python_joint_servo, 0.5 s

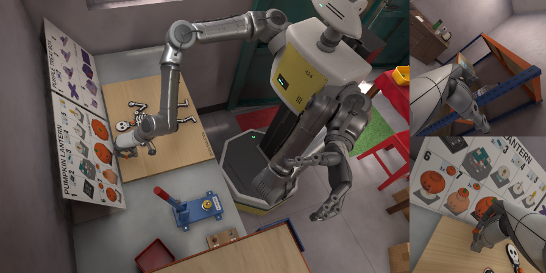R joints 89 34 -111 80 55 -60 112, 805 -133 57, 5 -2 -100, 90 -44 5, 2, tips 18 38 122, 19 64 124, 7 48 71, -11 45 63. L joints 64 18 12 136 -24 -115 91, 555 380 574, 99 -14 -3, -14 -99 8, 104, tips 9 10 133, 25 -112 135, 7 -113 135, -11 -113 131. Torso joints 690. Base. Camera 899 434 1108, -34 -40 -85, -85 51 11
right.servo_j([1.558, 0.587, -1.933, 1.401, 0.955, -1.052, 1.956])
right.gripper.move(0.002)
right.move_thumb(0.018, 0.038, 0.122)
right.move_index(0.019, 0.064, 0.124)
right.move_middle(0.007, 0.048, 0.071)
right.move_ring(-0.011, 0.045, 0.063)
left.servo_j([1.110, 0.321, 0.204, 2.371, -0.426, -2.016, 1.585])
left.gripper.move(0.104)
left.move_thumb(0.009, 0.010, 0.133)
left.move_index(0.025, -0.112, 0.135)
left.move_middle(0.007, -0.113, 0.135)
left.move_ring(-0.011, -0.113, 0.131)
torso.move(0.690)
base.move(0.000, 0.000, 0.000)

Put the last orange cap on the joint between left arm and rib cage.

right.servo_j([1.554, 0.895, -1.995, 1.750, 0.788, -1.046, 2.055])
right.gripper.move(0.000)
right.move_thumb(0.018, 0.046, 0.120)
right.move_index(0.020, 0.057, 0.121)
right.move_middle(0.007, 0.049, 0.068)
right.move_ring(-0.011, 0.046, 0.061)
left.servo_j([1.109, 0.320, 0.204, 2.371, -0.427, -2.015, 1.586])
